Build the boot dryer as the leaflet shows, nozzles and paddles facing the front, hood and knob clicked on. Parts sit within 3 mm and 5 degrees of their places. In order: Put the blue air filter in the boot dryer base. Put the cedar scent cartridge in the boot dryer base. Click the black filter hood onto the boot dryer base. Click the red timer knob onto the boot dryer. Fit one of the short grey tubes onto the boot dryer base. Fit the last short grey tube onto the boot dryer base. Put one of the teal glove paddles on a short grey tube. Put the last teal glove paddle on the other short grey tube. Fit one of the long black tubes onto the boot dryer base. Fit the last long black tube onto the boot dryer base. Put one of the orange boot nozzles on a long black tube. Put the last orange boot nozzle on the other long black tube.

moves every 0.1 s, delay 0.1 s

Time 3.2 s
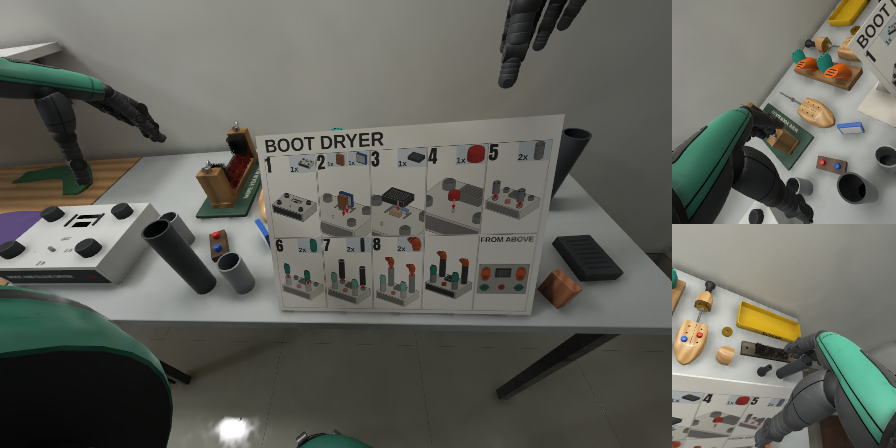C545 R546524331500600501544500590096t515488623i521606624m504606625r487607622l472604602e589513254 L417542334500600500456500410096t515512623i521394624m504394625r487393622l472396602e378552260 E527533

hold
R500501500
Re501498499 L500501500e500498497
Re501495497 Le499494493
R500500499e501492495 Le498490490
Re501491494 Le498487488
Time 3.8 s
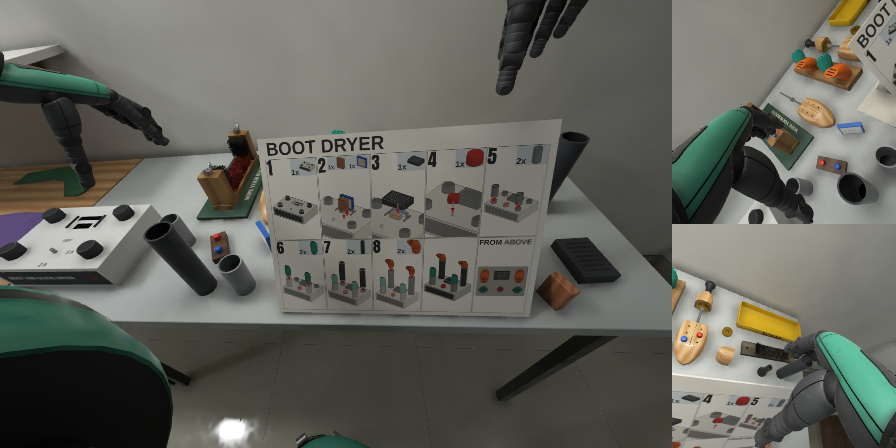C545 R546526332500600501544500590096t515488623i521606624m504606625r487607622l472604602e589514253 L417545335500600500456500410096t515512623i521394624m504394625r487393622l472396602e378552259 E527533

Re501489493 Le498486487
Re501487493 Le497484486
Re501489494 Le498486488
Re500489494 Le498486489
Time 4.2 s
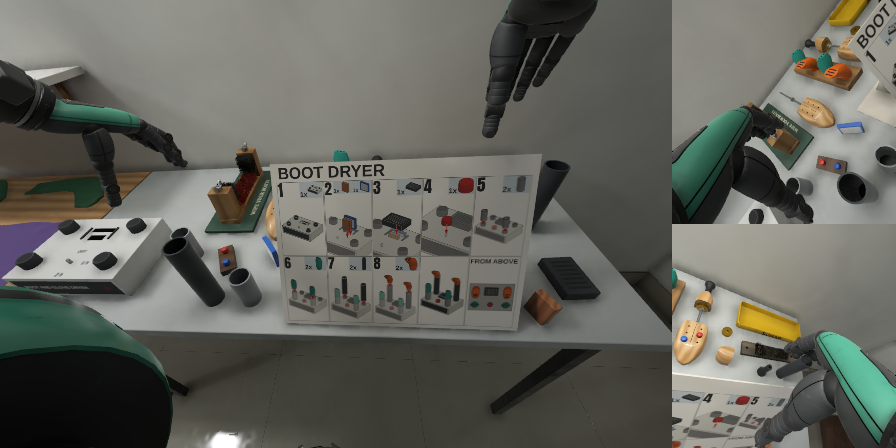C543 R549537336500600500545500590096t515488623i521606624m504606625r487607622l472604602e592520255 L420556340500600500455500411096t515512623i521394624m504394625r487393622l472396602e379557259 E527533

R501499500e500488493 Le499485489
Re500488493 L500500499e498484488
R500499499e500489494 Le499486490
R499500499e500493496 L500500499
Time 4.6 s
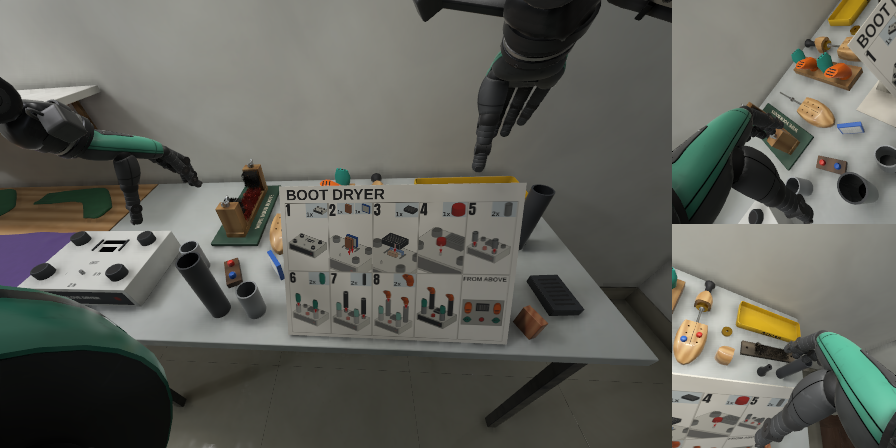C541 R551546340500600500545500589096t515488623i521606624m504606625r487607622l472604602e594524256 L422564344500600500455500411096t515512623i521394624m504394625r487393622l472396602e380560258 E527533

Re500496498
hold
hold
hold
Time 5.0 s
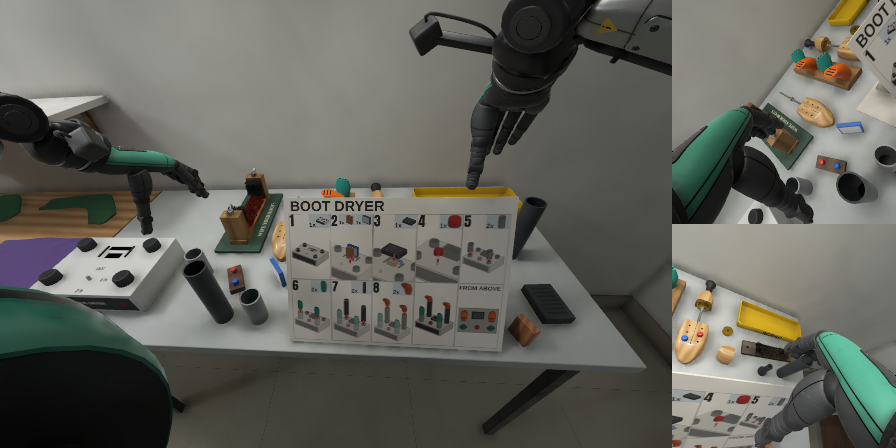C540 R551549341500600500545500589096t515488623i521606624m504606625r487607622l472604602e594525256 L423567345500600500455500411096t515512623i521394624m504394625r487393622l472396602e381561258 E527533

hold
hold
R500499500
Lr500504501
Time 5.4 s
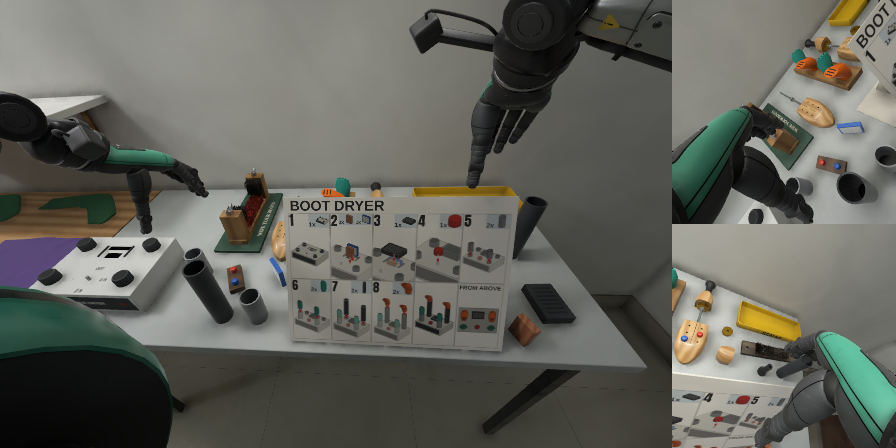C540 R551549341500600501545500589096t515488623i521606624m504606625r487607622l472604602e594525256 L423567345500600500455500411096t515512623i521394624m504394625r487393622l472396602e381561259 E527533

Li501500500m501500500r500524499l501512505
L500499500i502500500m502500500r501558481l504543504
Li502500500r502560455l507563481
Lr503538450l506550456
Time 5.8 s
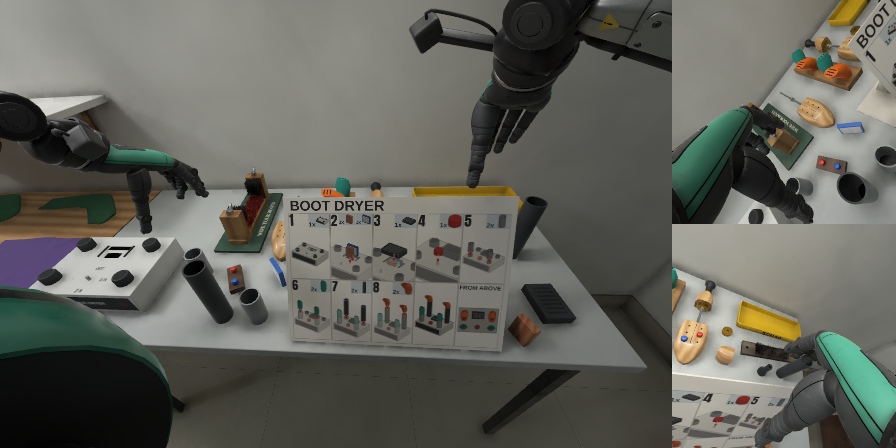C540 R551549341500600501545500589096t515488623i521606624m504606625r487607622l472604602e594525256 L422567345500600500455500411096t515512623i523395624m506394625r488449603l476439605e381561259 E527533

Ll503523458
Lr501501489l500501475
Lr500500498l500499494
L501500500t500497501i501507501m500504500r500500496l500499496
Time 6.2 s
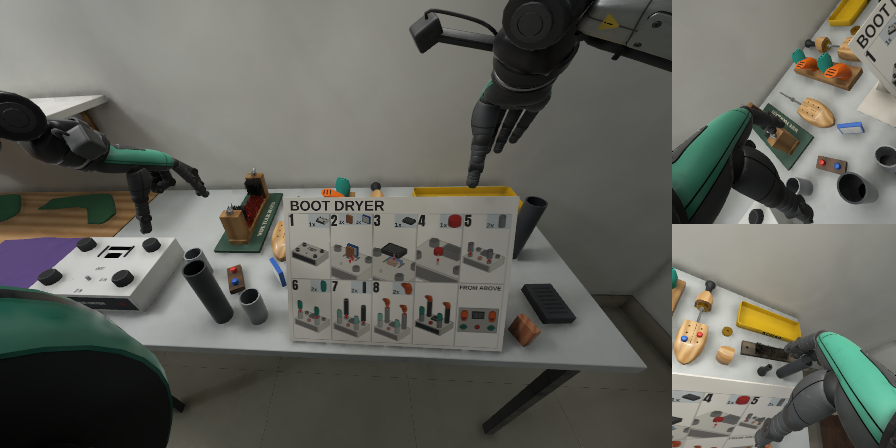C540 R551548341500600501545500589096t515488623i521606624m504606625r487607622l472604602e594525256 L423567345500600500455500411096t515512623i523395624m506394625r490460570l478461562e381561259 E527533

L505500501500502500500t500491501i501513501m500509500
L511504503500505500500t500489501i500514501m500512500
L520514506500509500500t500488500i500512500m500512500
L528524509500513500500t500488500i500511500m500512500
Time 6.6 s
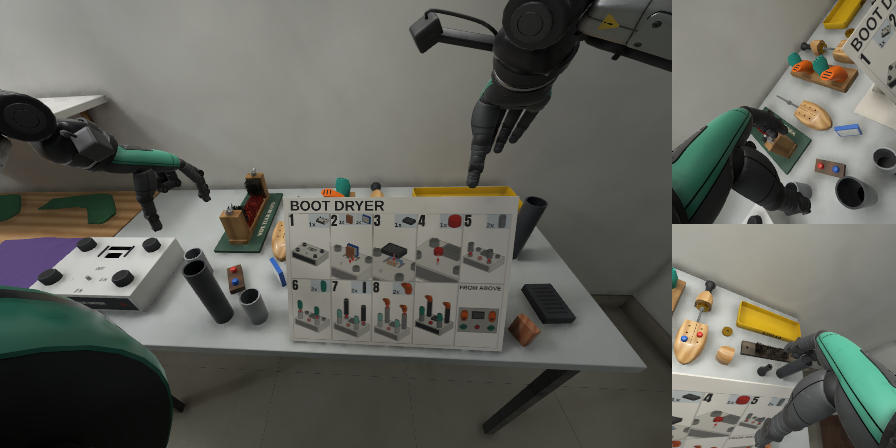C540 R551548341500600501545500589096t515488623i521606624m504606625r487607622l472604602e594525256 L427570346500600500449500414078t515501624i524410626m506406625r490460567l478461560e381560260 E527533

L533531511500515500500t500488500i500511500m500512500
L534535511500516500500t500486500i500511500m500512500e499490513
L535537511501516500500t500488500i500512500m501512500e500488516
L534538510501516499500t500489500i500511500m501512500e501487518
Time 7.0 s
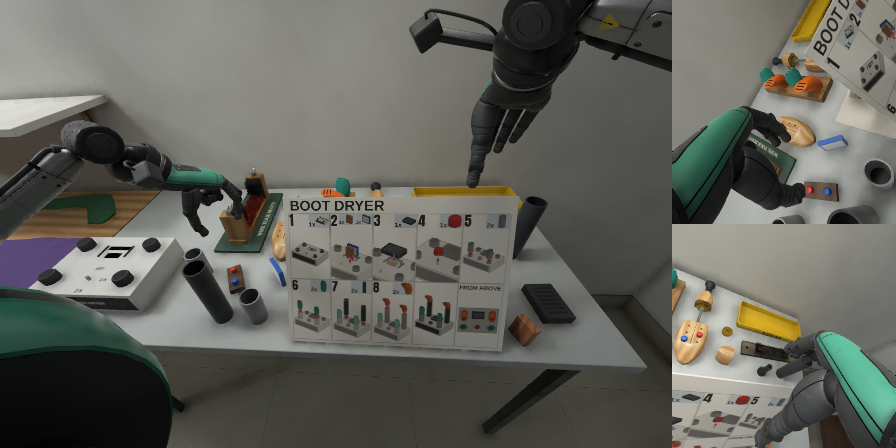C540 R551548341500600501545500589096t515488623i521606624m504606625r487607622l472604602e594525256 L441584351499600499431499427048t515485624i524424626m506421625r490460567l478461560e381556266 E527533

L532539510501515499500t500490500i500506500m500510500
L528541509500513499500t500498500i500503500m500505500
L523541507500510500500t500497500m500503500
L517537505501507500500t500499500i500502500
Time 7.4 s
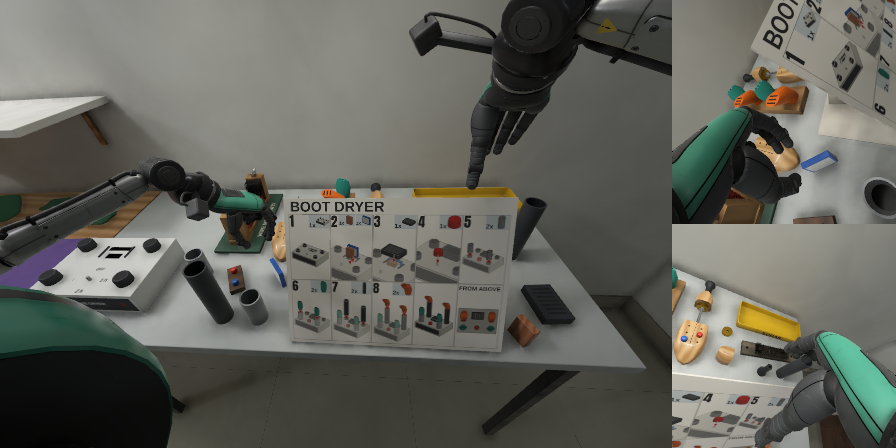C540 R551549341500600501545500589096t515488623i521606624m504606625r487607622l472604602e594525256 L453601355500600499419499442033t515478624i524431626m506430625r490460567l478461560e382551276 E527533

L510527503501504499500t501490498i499506499m500505499r500499498l501500498
L503516501501502499500t500498500i500500499m500501500r500500499l501500500
L500507500i500498500m500499500
Ll500500501
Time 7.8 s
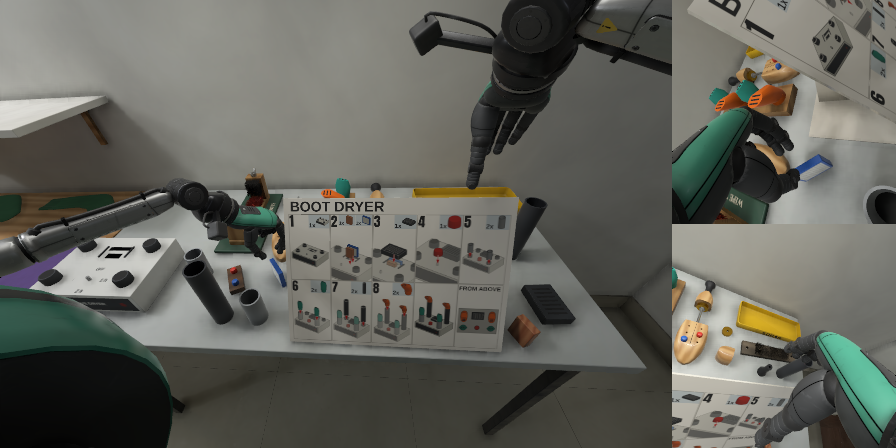C540 R551549341500600501545500589096t515488623i521606624m504606625r487607622l472604602e594525256 L455609355500600500416500445027t515474624i524432625m507432625r490460566l479461559e383549279 E527533

hold
hold
L501505500
L501512500t500496500i500503500m500503500
L501522501t500494500i500505500m500505500
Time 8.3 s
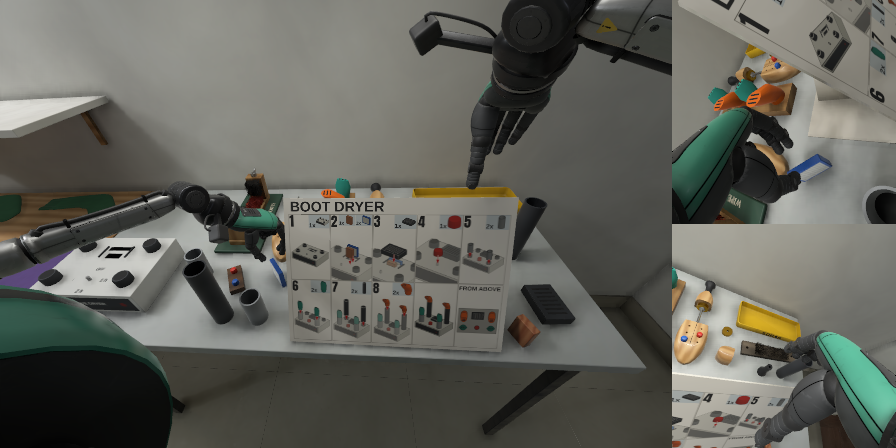C540 R551549341500600501545500589096t515488623i521606624m504606625r487607622l472604602e594525256 L455612356500600500417500445026t515474624i524432625m507432625r490460566l479461560e383548279 E527533

L501528501i500505500m500505500
L500525500t500495500i500505500m500505500
L500517500t500496500i500505500m500505500
L500509500500499500500t500496500i500505500m500505500
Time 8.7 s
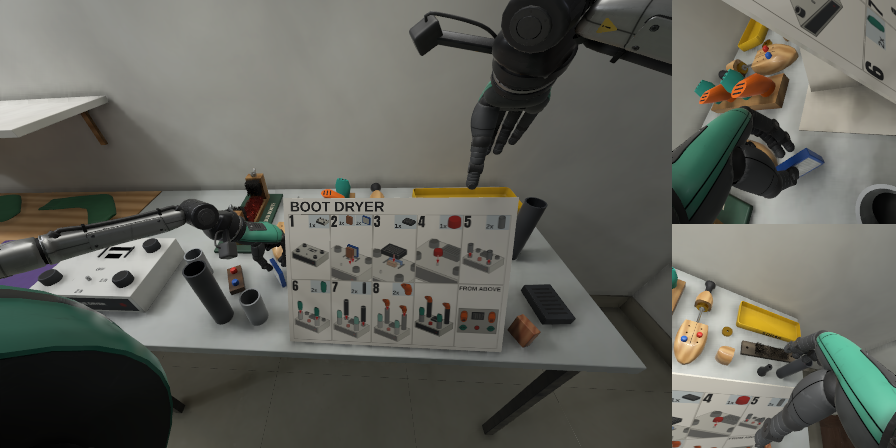C540 R551549341500600501545500589096t515488623i521606624m504606625r487607622l472604602e594525256 L456621356500600500416500445015t515468625i524438626m507438625r490460566l479461560e384546283 E527533

Lt500496500i500506500m500505500
Lt500495500i500506500m500505500
L500499499t499500500i500506500m500505500
Lt500494498i499503499m500502499
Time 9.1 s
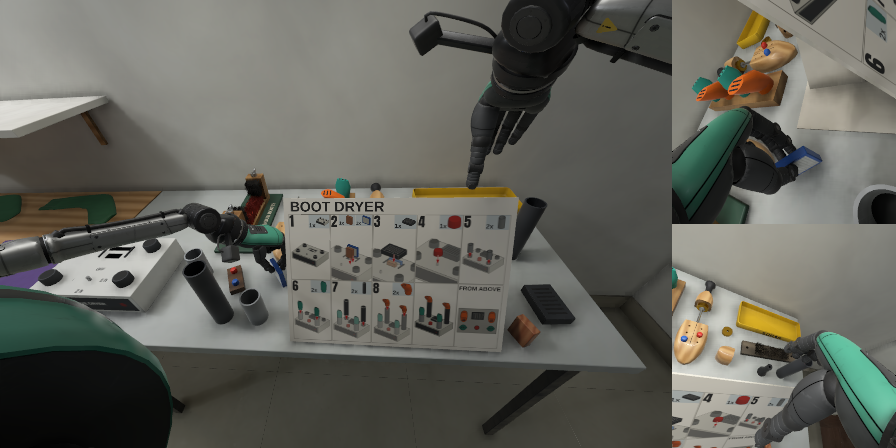C540 R551549341500600501545500589096t515488623i521606624m504606625r487607622l472604602e594525256 L456622356500600500417500444009t515467625i524443626m507443626r490460566l479461560e385545283 E527533

Lt501486495i499505497m499504497r500499498l500500498
Lt502478491i498507496m499507495r500500497
Lt503479492i498509496m499509495r500500497l501500497
L500498500r500500497
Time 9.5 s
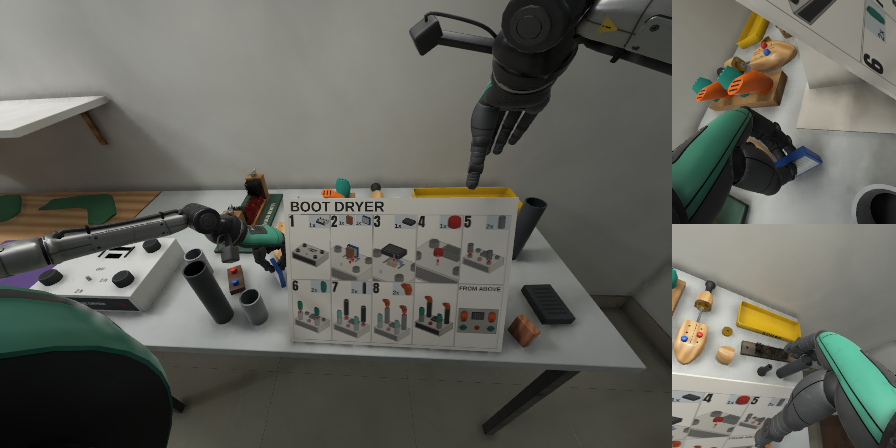C540 R551549341500600501545500589096t515488623i521606624m504606625r487607622l472604602e594525256 L456622356500600500417500444006t515464624i524443625m506442625r490460563l479461558e385546283 E527533

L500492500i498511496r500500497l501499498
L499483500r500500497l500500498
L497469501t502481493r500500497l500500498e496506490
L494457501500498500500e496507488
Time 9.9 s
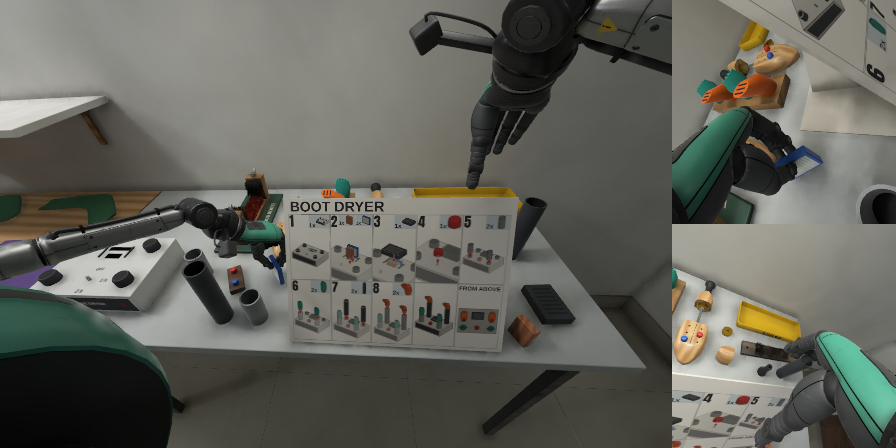C540 R551549341500600501545500589096t515488623i521606624m504606625r487607622l472604602e594525256 L455615356500600500417500444006t515464624i524443625m506442625r490460560l479460555e383547280 E527533

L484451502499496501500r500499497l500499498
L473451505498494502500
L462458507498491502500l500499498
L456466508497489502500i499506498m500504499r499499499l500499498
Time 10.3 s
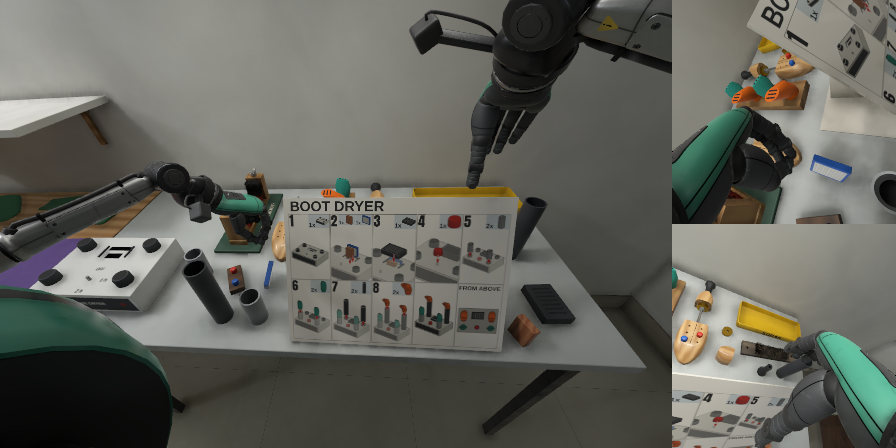C540 R551549341500600501545500589096t515488623i521606624m504606625r487607622l472604602e594525256 L445596358499600499422498437000t516455621i523447624m506448622r491459557l479459553e382552274 E527533

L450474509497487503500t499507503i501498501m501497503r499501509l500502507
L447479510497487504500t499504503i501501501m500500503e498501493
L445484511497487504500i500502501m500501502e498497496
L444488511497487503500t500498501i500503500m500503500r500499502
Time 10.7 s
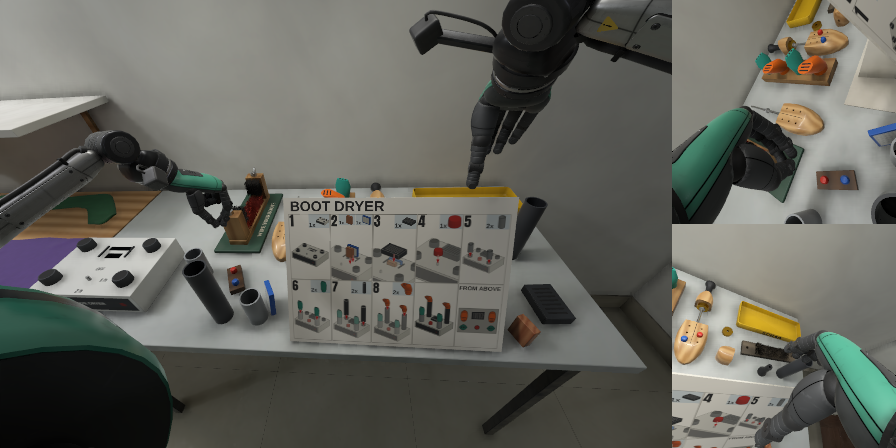C540 R551549341500600501545500589096t515488623i521606624m504606625r487607622l472604602e594525256 L423587361495600494435492425000t515459624i524447625m506448625r490460566l478461559e381554271 E527533

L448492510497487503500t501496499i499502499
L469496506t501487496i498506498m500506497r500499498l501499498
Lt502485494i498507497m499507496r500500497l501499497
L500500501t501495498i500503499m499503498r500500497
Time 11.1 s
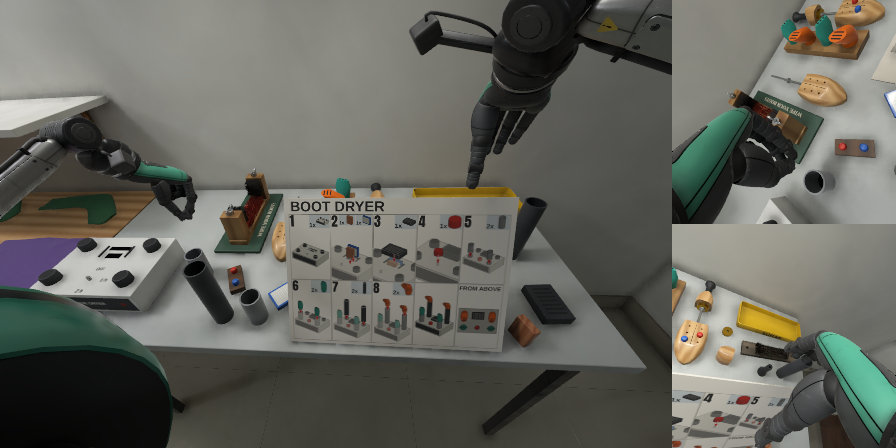C540 R551549341500600501545500589096t515488623i521606624m504606625r487607622l472604602e594525256 L410585364494599491444489418000t515457624i523449625m507449625r490459564l479461558e381554270 E527533

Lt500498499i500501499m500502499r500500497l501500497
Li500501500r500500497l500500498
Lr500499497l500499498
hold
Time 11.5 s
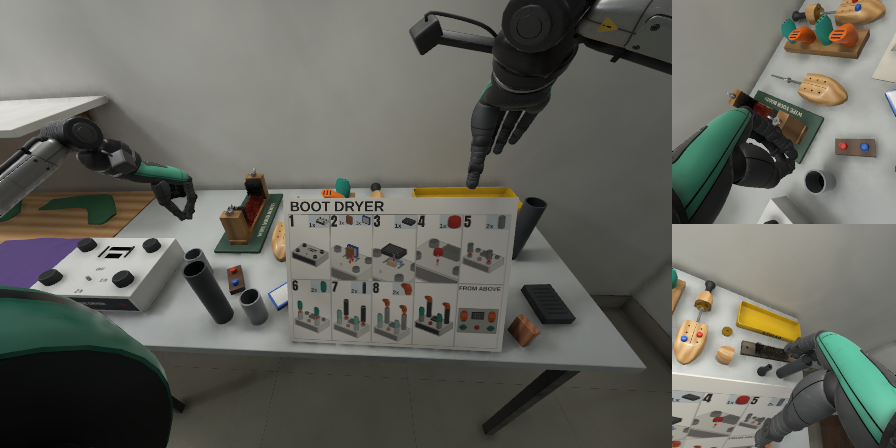C540 R551549341500600501545500589096t515488623i521606624m504606625r487607622l472604602e594525256 L410585364494599491444489418000t515458624i524449625m507449625r490459560l479460555e381554271 E527533

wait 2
Lt500504501i500492502m499503498
Lt500519503i499474504m498512484r500500501l500500501
Lt499537503i495456501m498513466r500500502l500500502
Lt500545499i495458497m500506459l501501504
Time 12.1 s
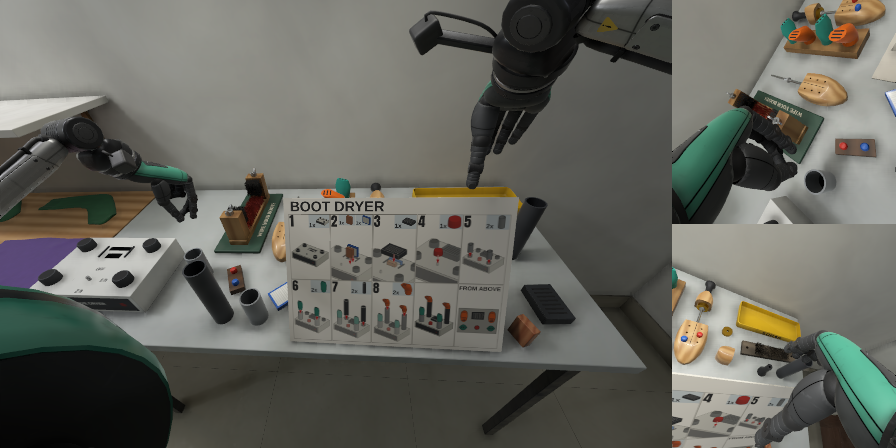C540 R551549341500600501545500589096t515488623i521606624m504606625r487607622l472604602e594525256 L410585364493599491444489418018t515475627i523424629m505461608r490459561l478459555e381554271 E527533

Lt501534497i494472495m501497469r500500502l500501504
Lt501521496i495486496r500500502l500501503
Lt500510497r500500502
Lm501498497r500500502
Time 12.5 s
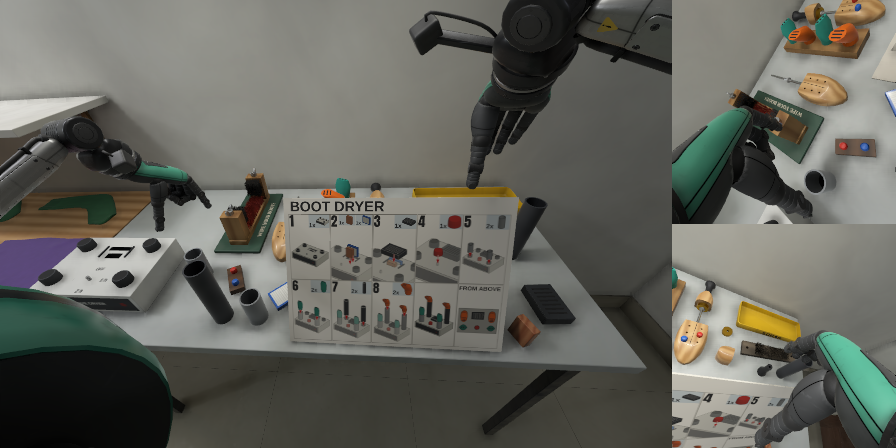C540 R551549341500600501545500589096t515488623i521606624m504606625r487607622l472604602e594525256 L410585364493599491444489418070t515511623i516394624m506458577r490459564l478461559e381554271 E527533

Lr500500502
L501499499500500499500t500492501i500503501m500499498r500501502
L507499497499501498500t500490502i500509502
L515502494497503496500t500490501i500511501
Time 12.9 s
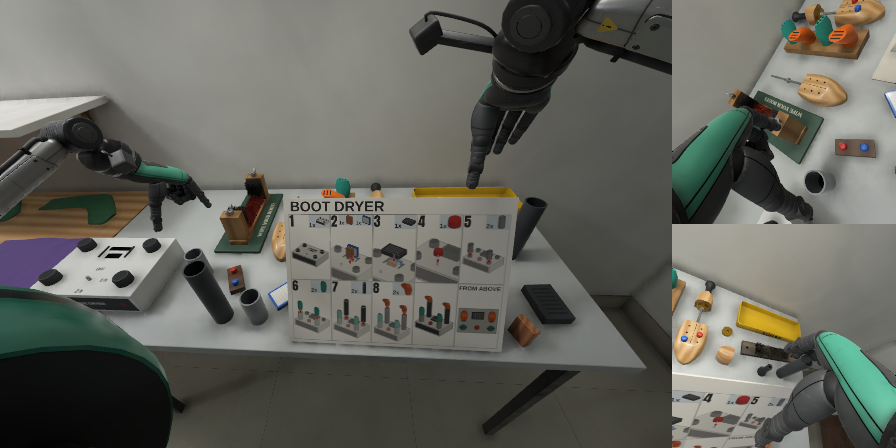C540 R551549341500600501545500589096t515488623i521606624m504606625r487607622l472604602e594525256 L411585363495599490443489418063t515506624i516398625m506457574r490460566l478461559e381554271 E527533

L528510489495506492500t499493500i499507500
L538518485493507489500i499504500
L544523483492508488500t500496500i500504500
L546525483492508487500t500499500i500503500e501500503
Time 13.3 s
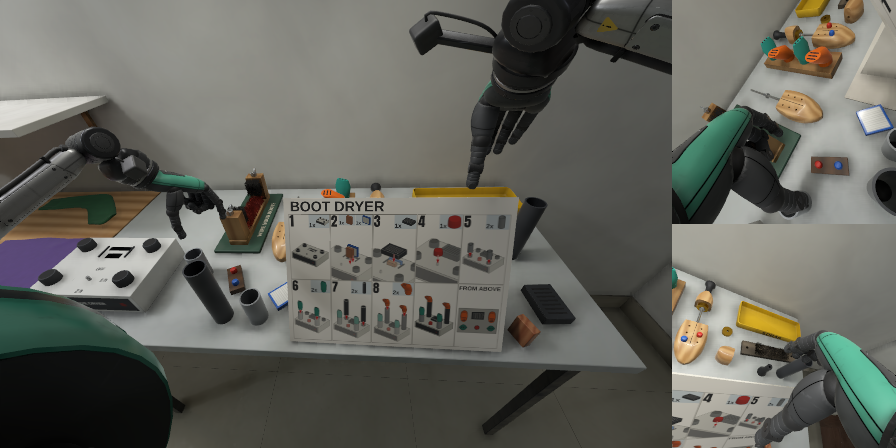C540 R551549341500600501545500589096t515488623i521606624m504606625r487607622l472604602e594525256 L425591358507598481435490425052t515499624i515407625m506457574r490460566l478461559e382555271 E527533

L546527483492509486500i500501500e501498505
L545529483492509486500
L544532483492508487500
L541534484493507488500
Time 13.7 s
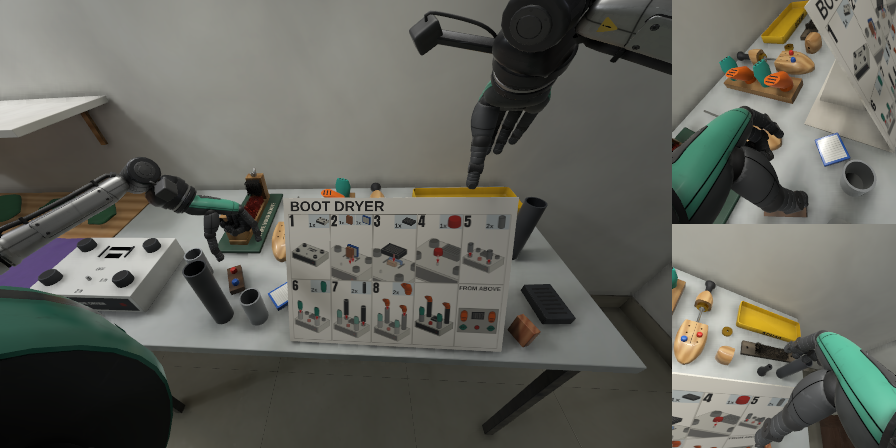C540 R551549341500600501545500589096t515488623i521606624m504606625r487607622l472604602e594525256 L447605349523592467423496436051t515498624i515408625m506457574r490460566l478461559e383554275 E527533

L536537486494507489500
L528536490495505491500e507487523
L516530495497503495500
L506520498
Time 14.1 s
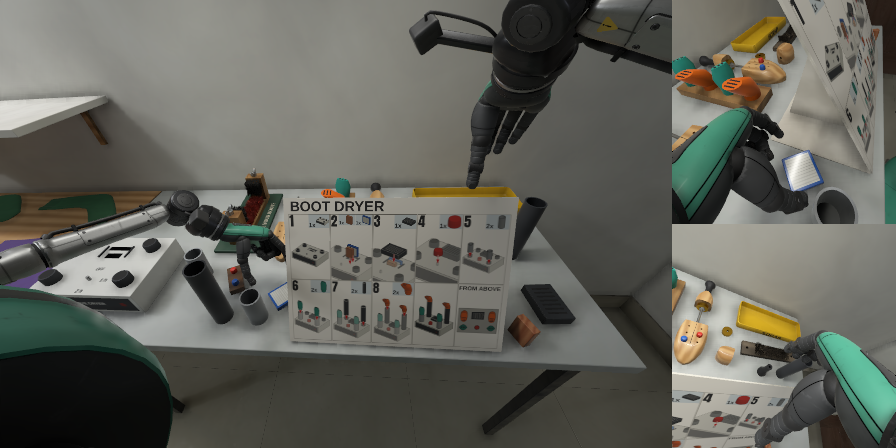C540 R551549341500600501545500589096t515488623i521606624m504606625r487607622l472604602e594525256 L457617345529587459419499441051t515498624i515408625m506457574r490460566l478461559e385549283 E527533

L501509500
L500503500
hold
hold
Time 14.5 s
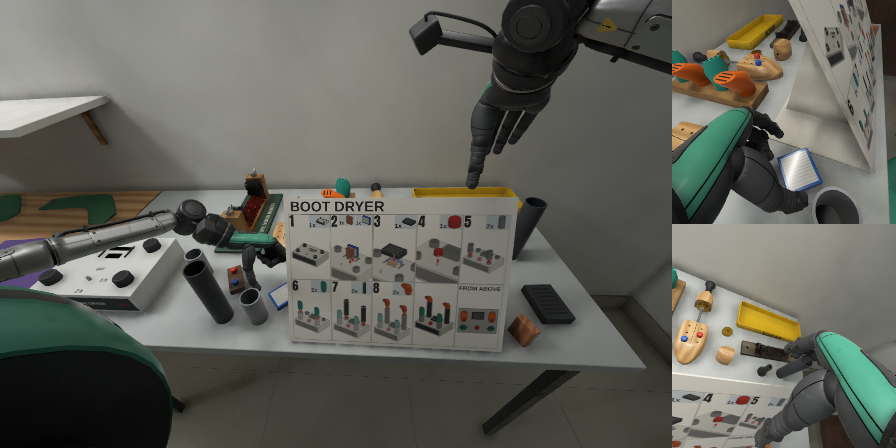C540 R551549341500600501545500589096t515488623i521606624m504606625r487607622l472604602e594525256 L458619345529587459419500441051t515498624i515408625m506457574r490460566l478461559e386549284 E527533

L500506501
L500513501500499500500e502507501
L500520502e504518500
L501525500
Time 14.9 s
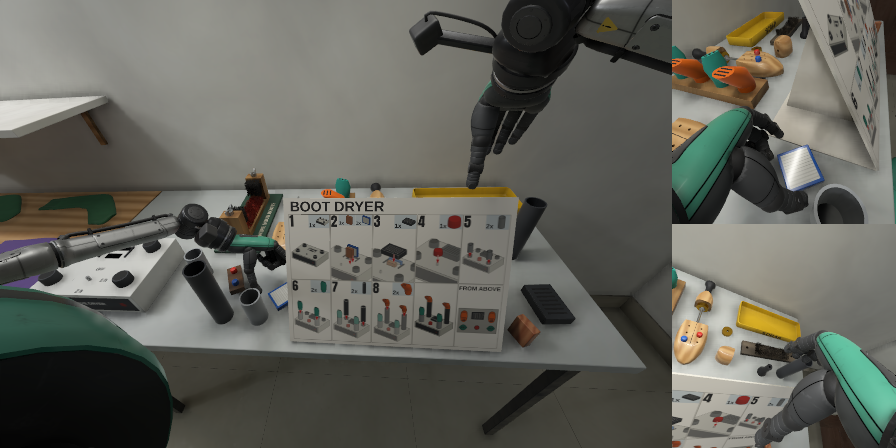C540 R551549341500600501545500589096t515488623i521606624m504606625r487607622l472604602e594525256 L458624345530587459419500441051t515498624i515408625m506457574r490460566l478461559e386552284 E527533

L501523500
L500518500
L500509500
hold
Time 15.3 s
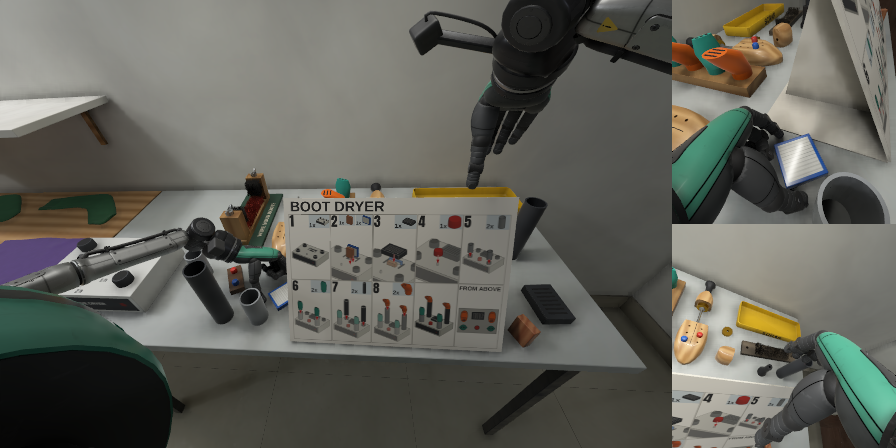C540 R551549341500600501545500589096t515488623i521606624m504606625r487607622l472604602e594525256 L458632345530586459419500441051t515498624i515408625m506457574r490460566l478461559e388559284 E527533

hold
Lt500496500i500503500
Lt500494500i500505500
L500500500t500494500
Lt500495500i500505500
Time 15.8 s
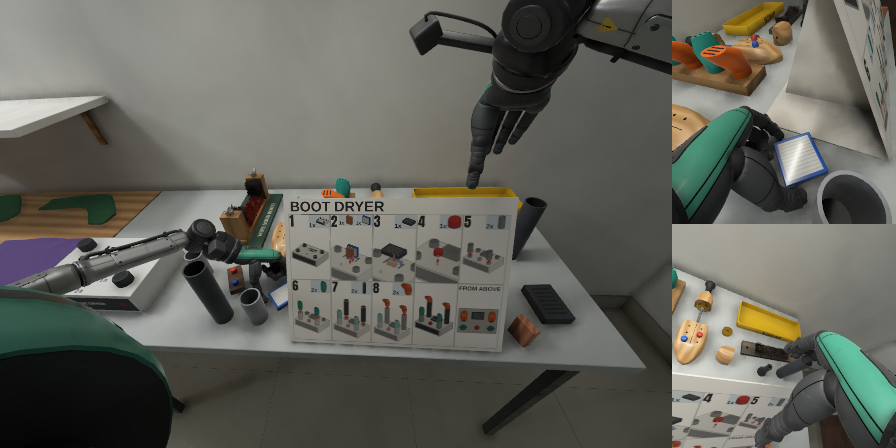C540 R551549341500600501545500589096t515488623i521606624m504606625r487607622l472604602e594525256 L458632345530587460419500441043t515493624i515413625m506457574r490460566l478461559e388559284 E527533

Lt500495500i500505500
Lt500495500i500505500
Lt500496500i500505500
Lt500501500i500501500
Lt501491500i501510500m500500499r500500499l501500499
Lt501481498i502519498m500500497r500500497l501500497
Lt501473496i502526496
Lm500500497r500500497
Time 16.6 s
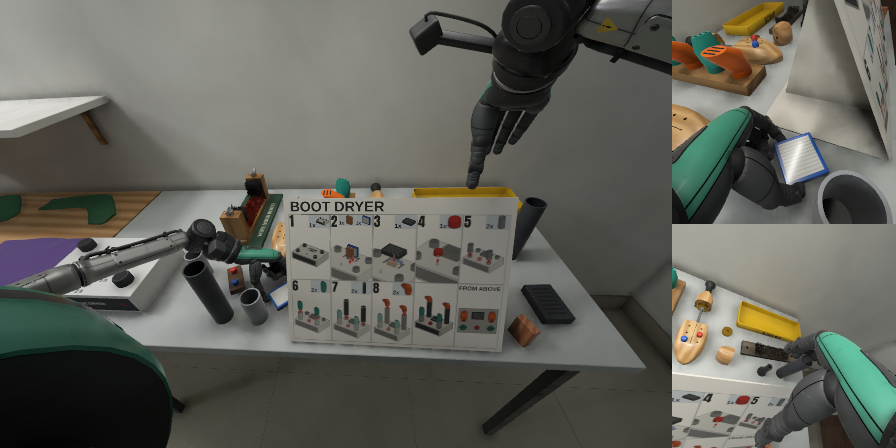C540 R551549341500600501545500589096t515488623i521606624m504606625r487607622l472604602e594525256 L458632345530587460419500441035t515488624i516419626m506456572r490460564l479461557e388559284 E527533

Lt501472495i502527495m500500497r500500497l501500498
Lm500500497l501499498
Lm500500497r500500497l500499498
Lm500500497r500500497l500500498
hold
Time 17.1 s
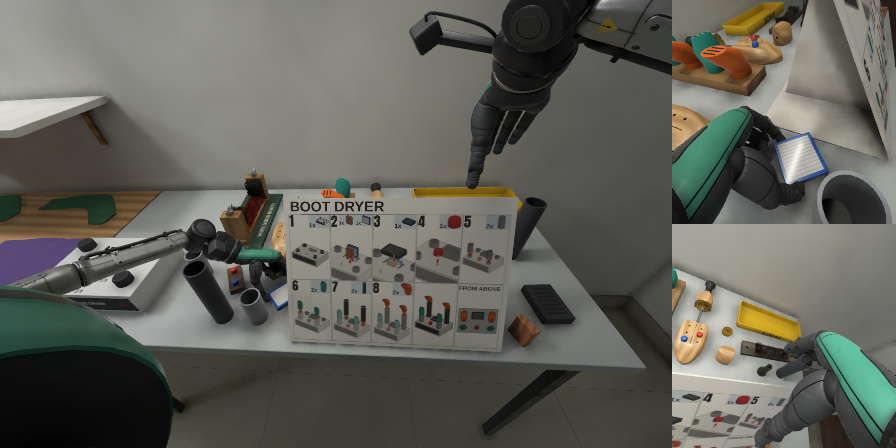C540 R551549341500600501545500589096t515488623i521606624m504606625r487607622l472604602e594525256 L458632345530587460419500441035t515488624i515419626m506456568r490460560l479460554e388559284 E527533

Lm500500497r500499497l500499498
hold
L500499500
L500493500m500499498r500499499l500499499
L499485501
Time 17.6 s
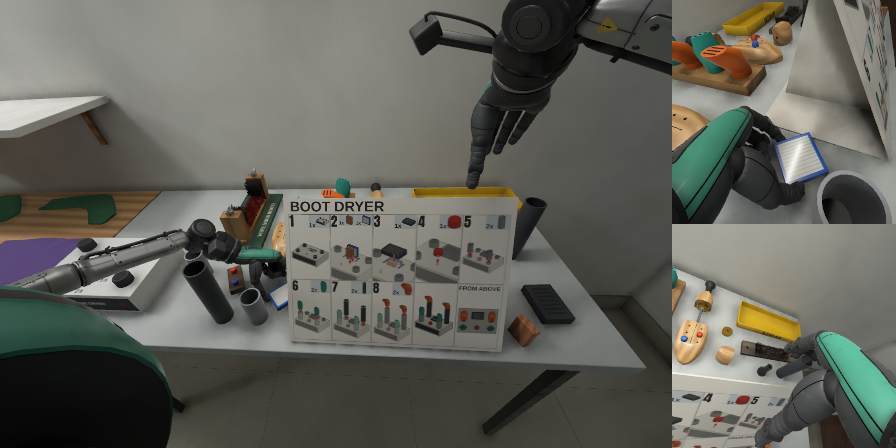C540 R551549341500600501545500589096t515488623i521606624m504606625r487607622l472604602e594525256 L458630345530587460420500441035t515488624i515419626m506456564r490459557l478459552e388558284 E527533

L496471503501500500500
L495459506502500500500t502473495r499499499
L494451508503501501500e493487493
L490448509504501502500
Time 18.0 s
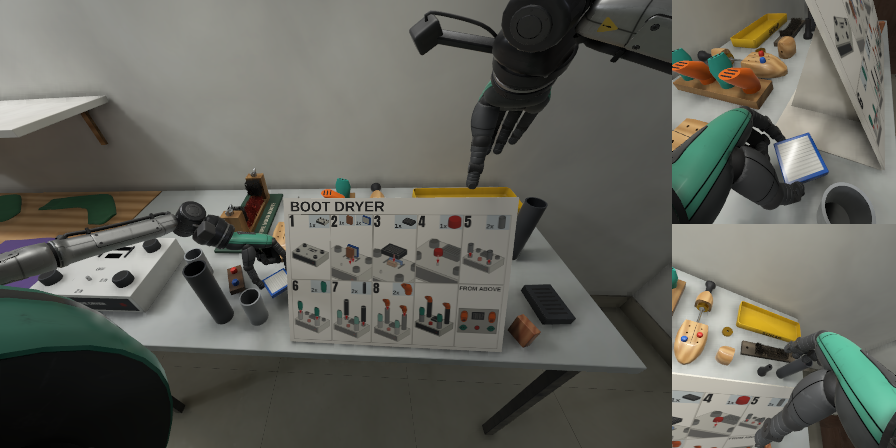C540 R551549341500600500545500589096t515488623i521606624m504606625r487607622l472604602e594525256 L455613348528588463419501441035t515488624i515419626m506455563r490458556l478458551e385549283 E527533

L482448510506501504500
L476449510508501505500
L469456509511502507500
L464464507514502508500
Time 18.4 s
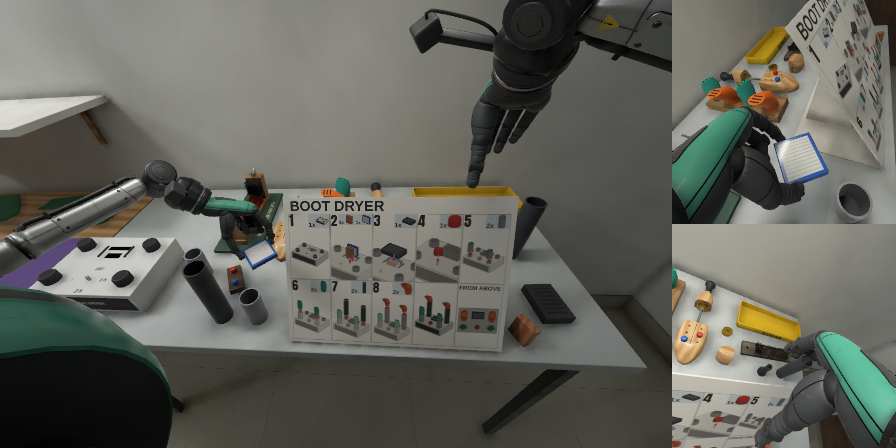C540 R551549341500600501545500589096t515488623i521606624m504606625r487607622l472604602e594525256 L446596352522594473418502442035t515488624i515419626m506455563r490458556l478458551e383554276 E527533

L461476505516502509500e497512482
L460485503516502509500e497511480
L459491501516503510500
L459492501516503510500
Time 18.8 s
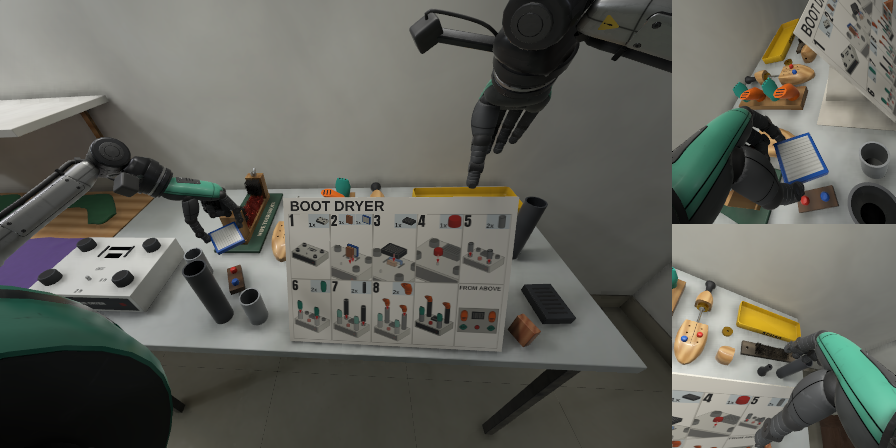C540 R551549341500600501545500589096t515488623i521606624m504606625r487607622l472604602e594525256 L429589355509599495416505445035t515488624i515419626m506455563r490458556l478458551e382560268 E527533

L460494501516503510500
L460494501517502510500
L460494501517502510500
L460494501516502510500
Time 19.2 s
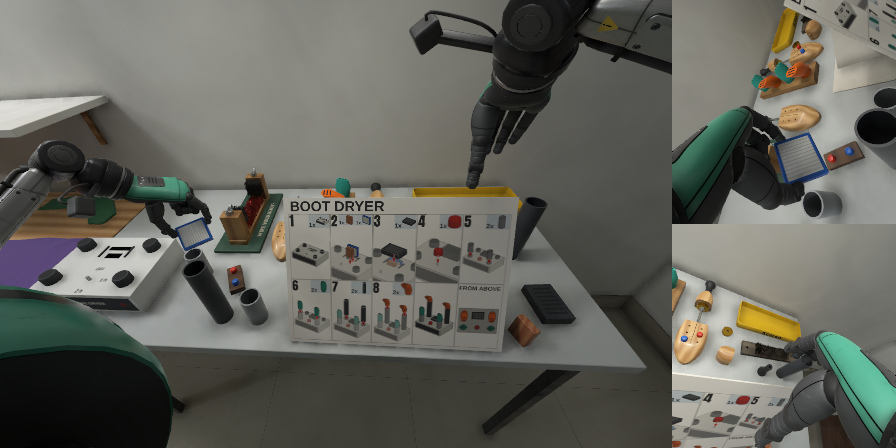C540 R551549341500600500545500589096t515488623i521606624m504606625r487607622l472604602e594525256 L412586356495598519414506449035t515488624i515419626m506455563r490458556l478458551e383566259 E527533

L460495501516502509500e503510482
L460495501516502509500e503509482
L460496500516502510500
L460496501517502510500
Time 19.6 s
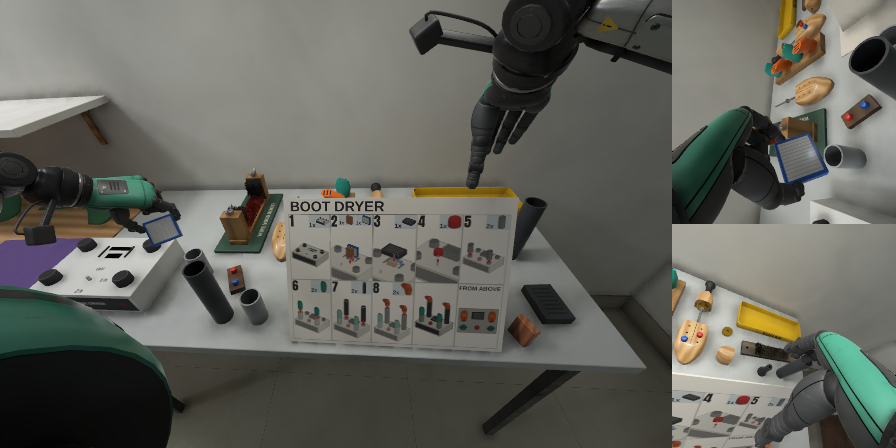C540 R551549341500600501545500589096t515488623i521606624m504606625r487607622l472604602e594525256 L394584357484590541412505453035t515488624i515419626m506455563r490458556l478458551e385571252 E527533

L460497501517502510500
L460499500516502510500
L460503499516502510500
L460508499516502509500
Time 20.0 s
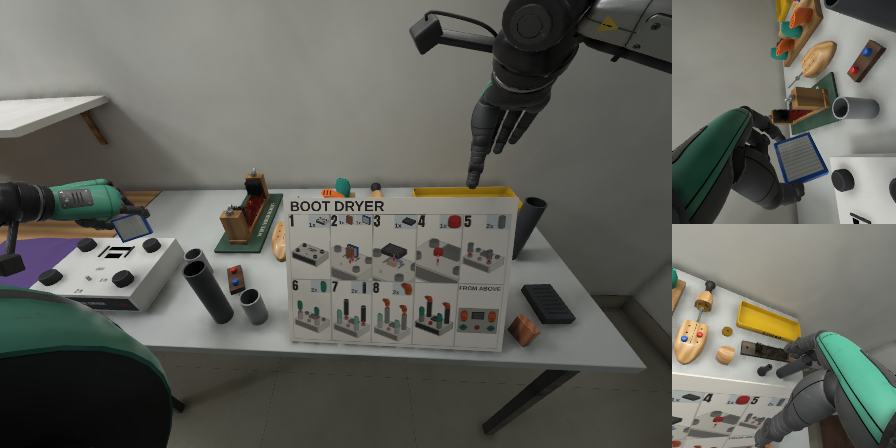C540 R551549341500600501545500589096t515488623i521606624m504606625r487607622l472604602e594525256 L377583358474575561410504457035t515488624i515419626m506455563r490458556l478458551e388577247 E527533

L461515497517502509500
L463522495517502509500
L470533492514502508500
L479538491510501507500e517518491
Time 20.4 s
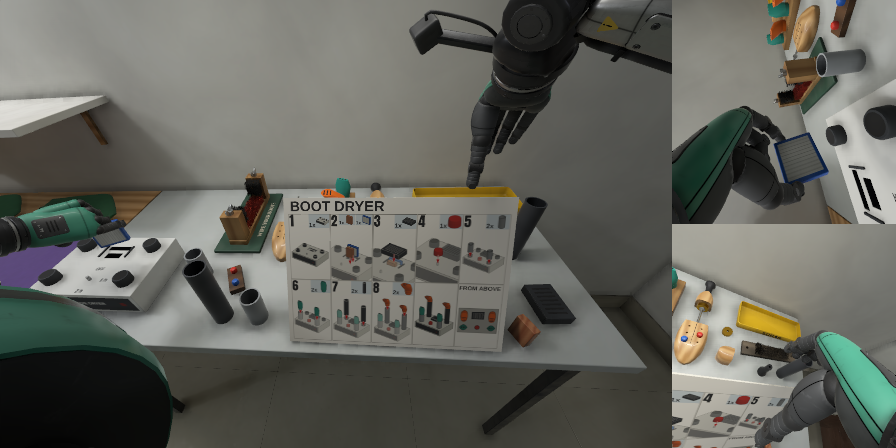C540 R551549341500600501545500589096t515488623i521606624m504606625r487607622l472604602e594525256 L362592357468556577408503460035t515488624i515419626m506455563r490458556l478458551e395585244 E527533

L487532492507501505500e513513493
L493521495504501503500
L497510498502500501500
L499503499
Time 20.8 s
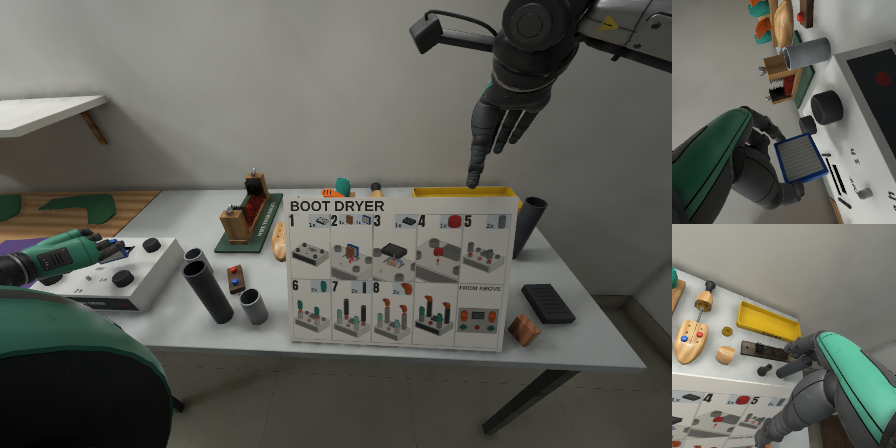C540 R551549341500600501545500589096t515488623i521606624m504606625r487607622l472604602e594525256 L358602354466548581408501461035t515488624i515419626m506455563r490458556l478458551e399589242 E527533

hold
hold
L500503500499500500500
L500507500
L500511501499500500500
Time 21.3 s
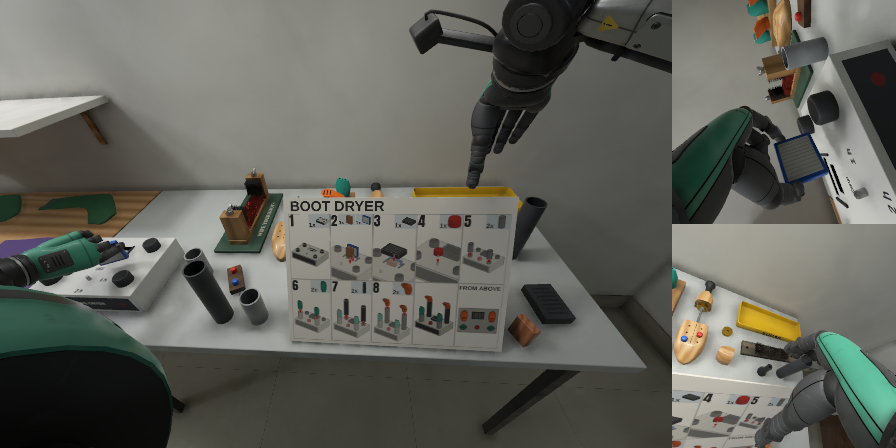C540 R551549341500600501545500589096t515488623i521606624m504606625r487607622l472604602e594525256 L358603354466549580408501461035t515488624i515419626m506455563r490458556l478458551e399589243 E527533

L500512501499500500500
L500509500499500500500
L500507499
hold
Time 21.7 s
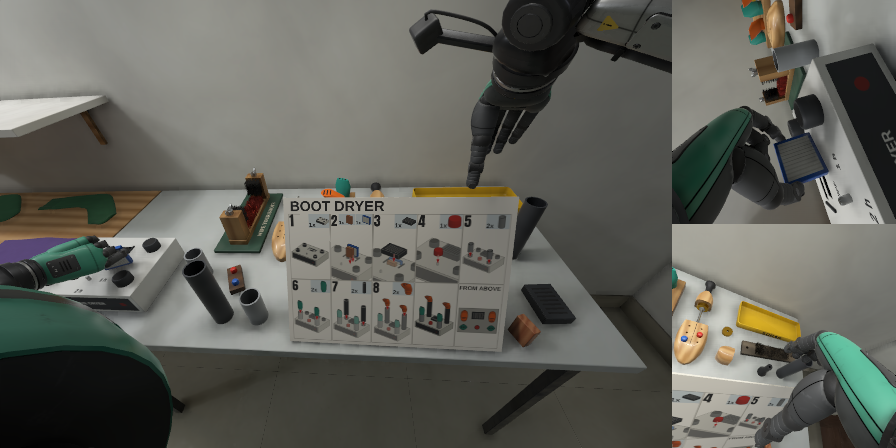C540 R551549341500600501545500589096t515488623i521606624m504606625r487607622l472604602e594525256 L358607354466550580408500461035t515488624i515419626m506455563r490458556l478458551e400590243 E527533

L500501500
hold
hold
Lt501486499i501514499
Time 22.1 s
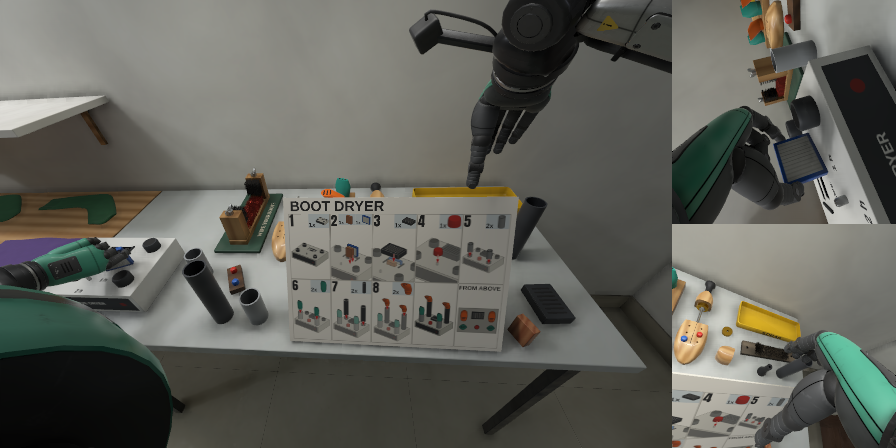C540 R551549341500600501545500589096t515488623i521606624m504606625r487607622l472604602e594525256 L358607355466550580408500461036t514488624i514419626m506455563r490458556l478458551e400590243 E527533

L500500500t501500500i500500501
Lt500501500i500499500
Lt500502500i500499500
Lt500502500i500499500
Lt500502500i500498500
Lt501508500i501492500m500501504r500500503l500502502
Lm500501507r500501504l500501503
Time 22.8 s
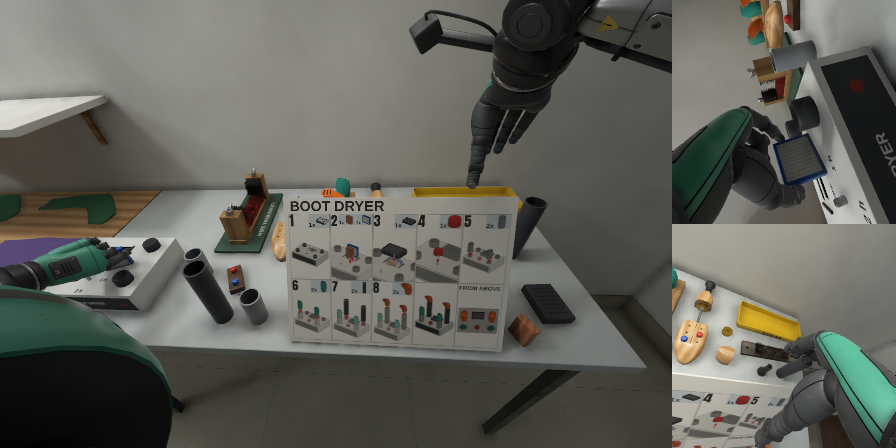C540 R551549341500600501545500589096t515488623i521606624m504606625r487607622l472604602e594525256 L358607354466550580408500461041t514491625i514415626m506455563r490458556l478458551e400590243 E527533

Lm500502507r500502508l501502506
Lm500500506
Lm500500505l500500503
Lr500500502l500500502
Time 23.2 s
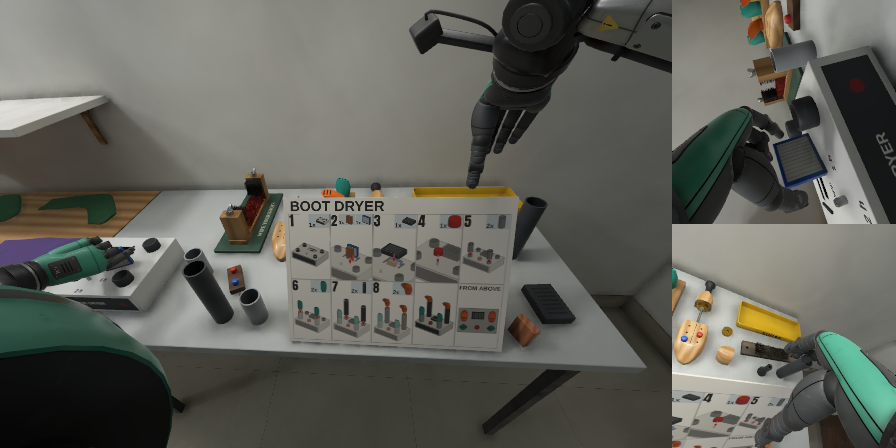C540 R551549341500600501545500589096t515488623i521606624m504606625r487607622l472604602e594525256 L358607355466550580408500461051t515498625i515408626m506457572r490460564l478460557e400590243 E527533

Lr500500502
hold
L500497500l501500501
L500491500
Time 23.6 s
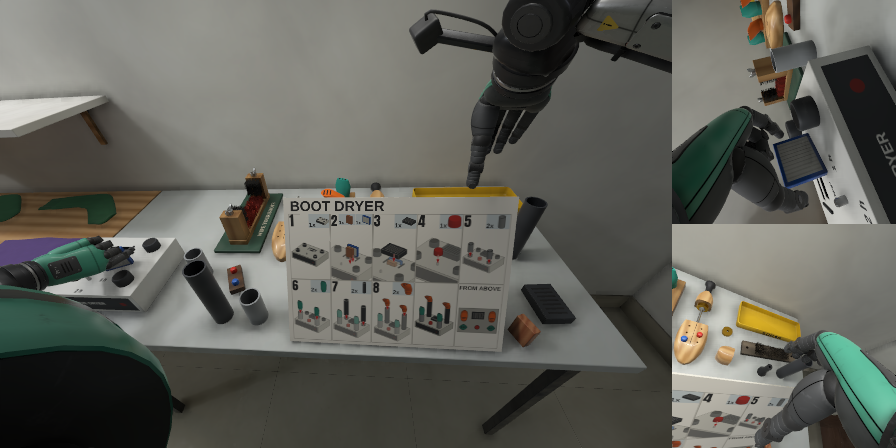C540 R551549341500600501545500589096t515488623i521606624m504606625r487607622l472604602e594525256 L358607355466550580408500461051t515498625i515408626m506457574r490460566l478461559e400590243 E527533

L500482500
L500473499
L500471500
L500477500
